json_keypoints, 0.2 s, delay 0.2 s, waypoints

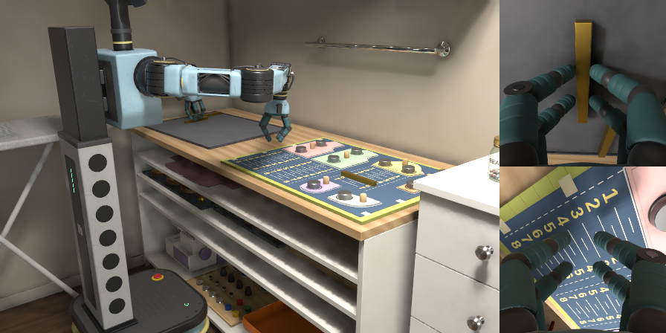R 468 -240 83, -10 6 -99, 87 -47 -12, 22, tips 18 -19 131, 19 19 131, -19 19 131, -19 -19 131. L 562 481 28, 10 1 -100, -11 99 0, 13, tips 19 14 132, 19 -15 131, -19 -16 131, -19 15 131. Base. Camera -543 -1533 506, 54 78 -31, 81 -58 -4
{"right": {"points": [479.9, -246.8, 201.9, 449.4, -230.2, 85.1, 486.1, -250.0, 80.3], "thumb": [18.2, -19.4, 131.0], "index": [18.6, 18.8, 130.8], "middle": [-18.6, 19.1, 130.8], "ring": [-18.6, -19.4, 130.6]}, "left": {"points": [550.8, 479.8, 147.5, 560.5, 497.8, 28.1, 564.3, 464.8, 28.0], "thumb": [18.8, 14.2, 131.7], "index": [18.6, -15.1, 131.2], "middle": [-18.6, -15.6, 131.1], "ring": [-18.6, 15.3, 131.1]}, "base": [0.0, 0.0, 0.000]}

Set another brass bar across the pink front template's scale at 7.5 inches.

{"right": {"points": [480.6, -247.8, 202.5, 449.5, -230.9, 85.8, 486.9, -251.0, 80.8], "index": [18.6, 19.6, 130.8], "middle": [-18.6, 19.4, 130.8], "ring": [-18.6, -19.7, 130.7]}, "left": {"points": [550.4, 479.5, 141.5, 561.1, 491.2, 22.1, 563.6, 471.4, 22.0], "thumb": [18.8, 6.5, 128.5], "index": [18.6, -4.1, 127.0], "middle": [-18.6, -5.1, 126.8], "ring": [-18.6, 4.4, 126.8]}, "base": [-0.1, -0.4, 0.000]}
